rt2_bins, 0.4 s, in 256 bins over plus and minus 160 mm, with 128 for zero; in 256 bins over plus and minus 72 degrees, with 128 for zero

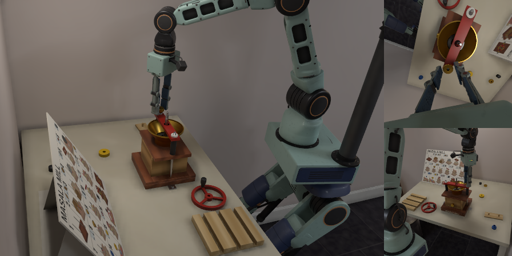R 506 -62 209, 0 0 -100, 65 76 0, 38. Camera 648 1057 783, -19 -85 -50, -98 16 11

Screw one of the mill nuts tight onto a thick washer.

0 128 128 128 128 128 116 223
